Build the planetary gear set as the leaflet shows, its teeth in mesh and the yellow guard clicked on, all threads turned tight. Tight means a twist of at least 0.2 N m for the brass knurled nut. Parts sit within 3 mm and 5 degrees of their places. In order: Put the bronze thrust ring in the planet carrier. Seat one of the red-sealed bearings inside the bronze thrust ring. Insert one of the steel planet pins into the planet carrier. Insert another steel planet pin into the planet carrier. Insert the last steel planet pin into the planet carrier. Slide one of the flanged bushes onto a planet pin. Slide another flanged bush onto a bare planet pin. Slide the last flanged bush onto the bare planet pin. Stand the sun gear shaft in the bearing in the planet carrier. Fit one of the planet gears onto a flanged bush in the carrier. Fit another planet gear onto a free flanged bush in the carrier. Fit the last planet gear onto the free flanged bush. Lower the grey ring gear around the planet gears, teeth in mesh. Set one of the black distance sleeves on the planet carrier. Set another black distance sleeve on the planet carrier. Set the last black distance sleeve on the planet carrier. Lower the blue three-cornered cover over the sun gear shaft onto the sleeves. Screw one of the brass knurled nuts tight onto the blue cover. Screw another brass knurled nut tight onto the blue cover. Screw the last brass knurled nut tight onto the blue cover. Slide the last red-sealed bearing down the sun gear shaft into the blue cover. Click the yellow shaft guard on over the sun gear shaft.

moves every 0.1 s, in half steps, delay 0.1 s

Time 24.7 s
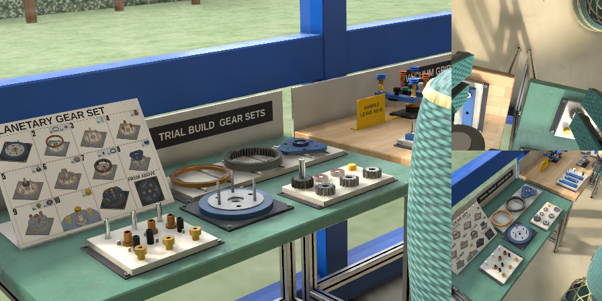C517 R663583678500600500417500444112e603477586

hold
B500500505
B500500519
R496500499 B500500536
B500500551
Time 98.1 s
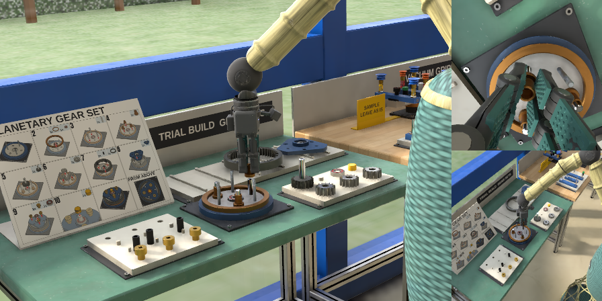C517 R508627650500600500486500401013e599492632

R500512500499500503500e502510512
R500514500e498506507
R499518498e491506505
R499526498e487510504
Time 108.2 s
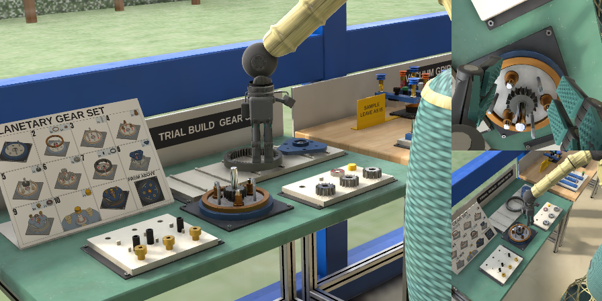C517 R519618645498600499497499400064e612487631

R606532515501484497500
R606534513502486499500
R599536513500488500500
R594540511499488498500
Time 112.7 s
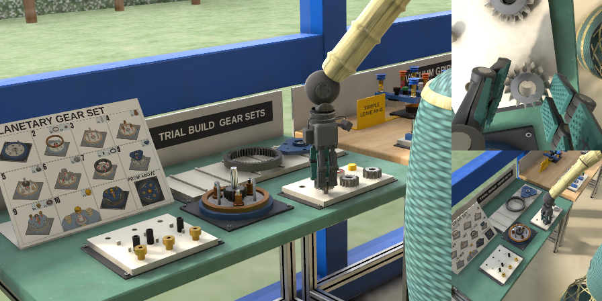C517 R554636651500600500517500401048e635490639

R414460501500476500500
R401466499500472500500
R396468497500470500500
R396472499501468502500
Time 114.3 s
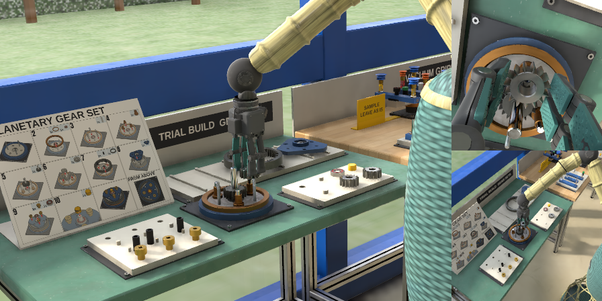C517 R508627650499600500561500421048e608502646

R503496501
hold
hold
hold
R499504496
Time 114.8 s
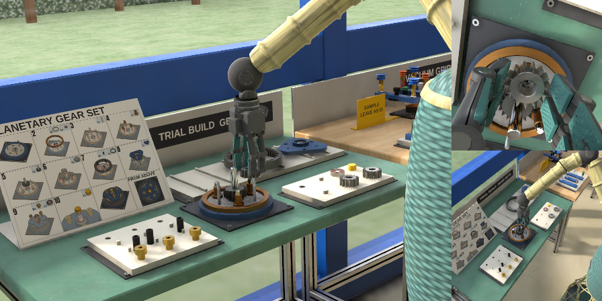C517 R508627651499600499561500421048e608502646

R498510494
R499516496
R499516498
R500516500
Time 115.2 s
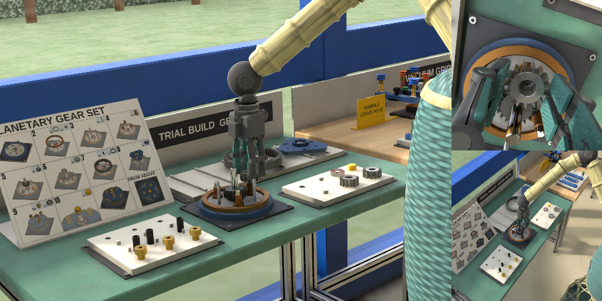C517 R508629650499600500561500421048e607502646

R500512500
R500510500
R499510498
R499516498
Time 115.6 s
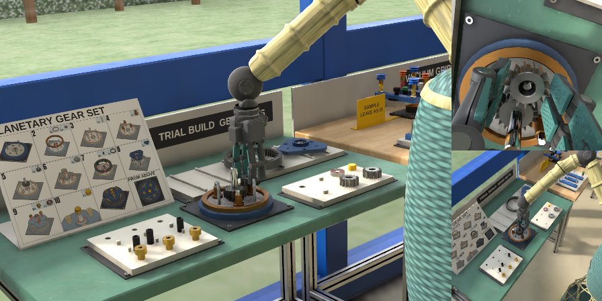C517 R508632650499600499561500421048e605503647

R499518498
R502516499
R502512499502500499500
R499506498
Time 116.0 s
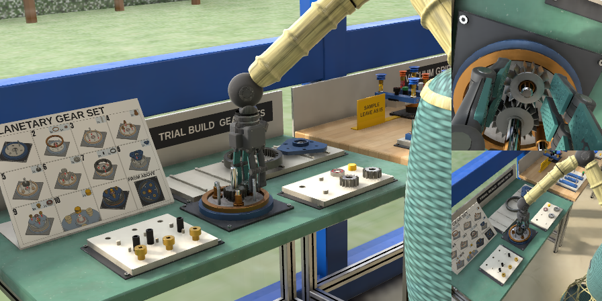C517 R508636650500600500561500421048e603505647

hold
hold
hold
R500502500500500500510
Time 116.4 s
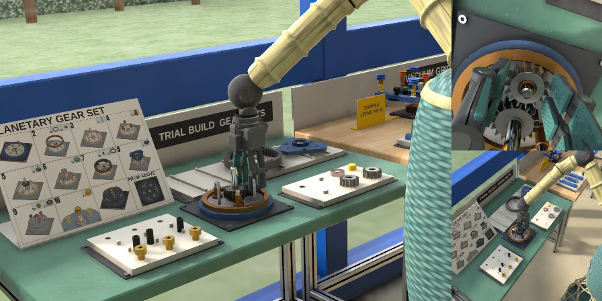C517 R508637650500600500561500421048e602505647

R500502500500500500507
hold
hold
R499492496
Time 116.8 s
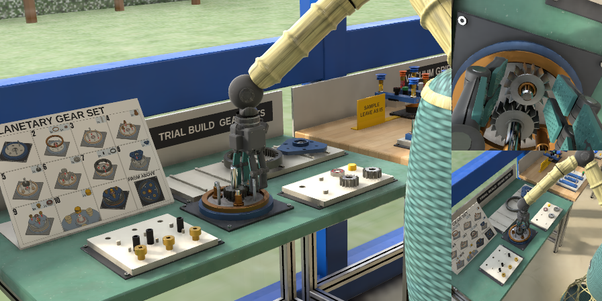C517 R508637650500600500561500420055e603505647

R499480496
R499460496
R499436496e530482494
R516434503499506498500
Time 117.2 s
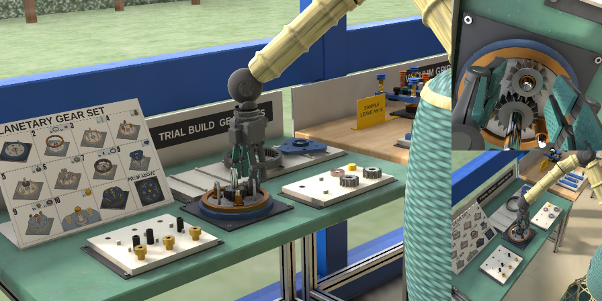C517 R508631650500600500561500421055e604503646

R544454511499516498500
R566476516500526500511
R582490517500532500500
R589496519500536500500
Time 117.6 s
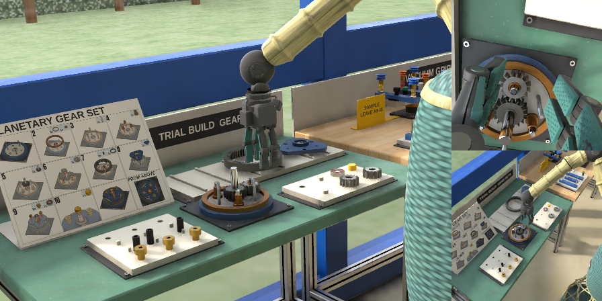C517 R518623652500600500549500413064e615497644

R589502519500536500500
R591506520499536498500e566482489
R591508520499536498500e564486489
R589510521499536498500e558484485
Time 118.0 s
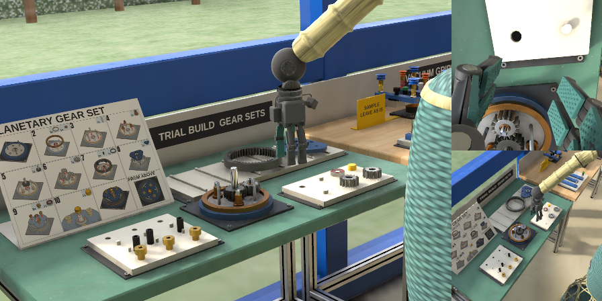C517 R538623657499600500524500403066e630492641

R589512519501536497500e553482482
R590514518501536497500e552484480
R591518520500536500500e550484479
R587520520500534500500e540486480
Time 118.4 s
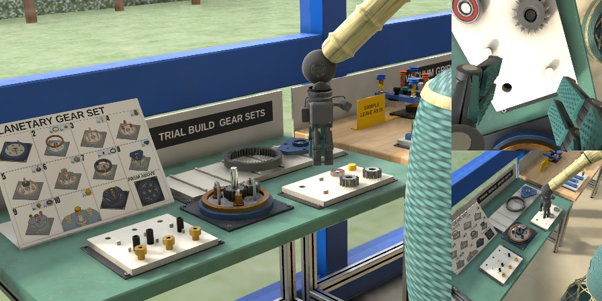C517 R557626661499600500497500400066e643489638

R582526519501532497500e532490483
R566528514501524497500e518494490
R539524508499514498500
R516518503499508498500
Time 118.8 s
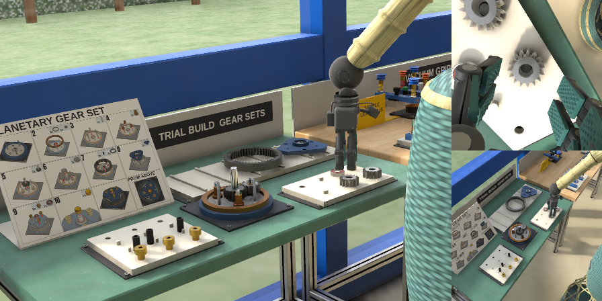C517 R573632665499600500476499403066e651488635

hold
R499500498502500499500
R499498498
hold
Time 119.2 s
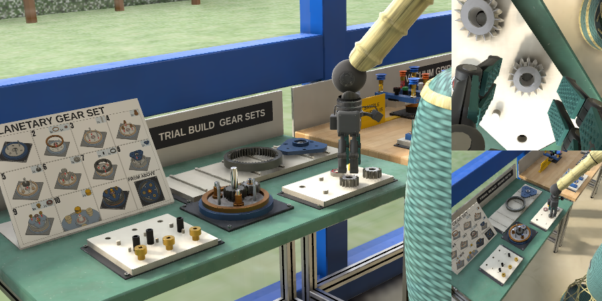C517 R574634665500600500474500404066e650487635

R498504501
R498510501
R497518499
R497528499
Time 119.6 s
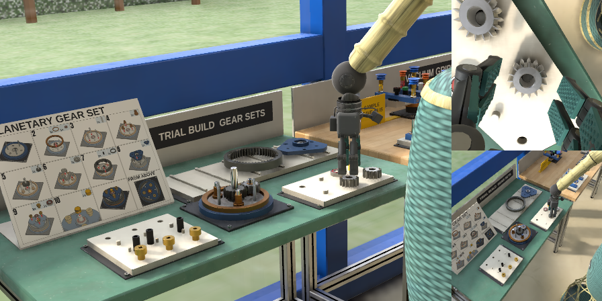C517 R574635665500600500474500404066e649488636

R499530498
R499522498500502500500
R499512498
R500506500
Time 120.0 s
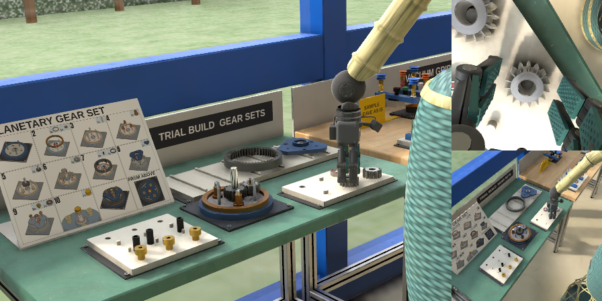C517 R574641665500600500473500404066e645489638

R500502500
hold
R499498498500500500472
R499498498
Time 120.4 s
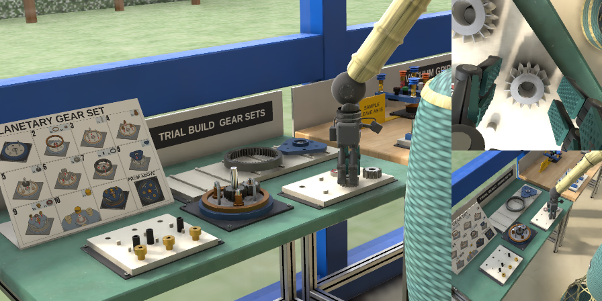C517 R574641665500600500473500404066e644489638

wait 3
R500500500
hold
hold
R500490500
R497476499
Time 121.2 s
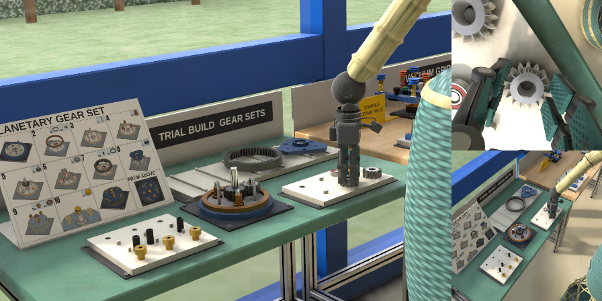C517 R574641665500600500473500404048e644489638

R491464497e521492489
R477456493
R450454489500502500500
R425456485
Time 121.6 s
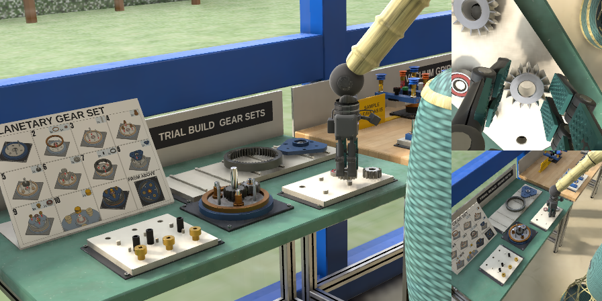C517 R572635665500600500473500404048e647488636

R410460482500504500500
R408460482500504500500e445494493
R405464481500504500500e443498494
R405466481
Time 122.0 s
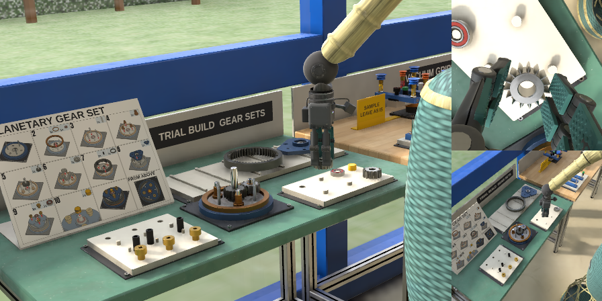C517 R554626661501600500470500405048e636485633

R404468479501504502500
R403466480501504502500
R403468480501504502500
R401470480499504503500
